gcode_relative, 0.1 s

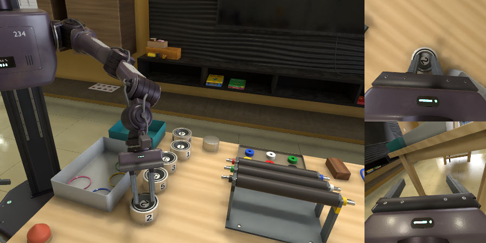R 398 -144 664, 37 93 -7, 90 -38 -21, 110. L 776 191 803, 50 -17 -85, -32 -95 0, 31. Camera 1235 -18 1283, -73 51 -46, 55 83 4

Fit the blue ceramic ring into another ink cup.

T2 G91 G1 X0.0 Y0.0 Z0.0 A0.0 B0.0 C0.0 S26.8
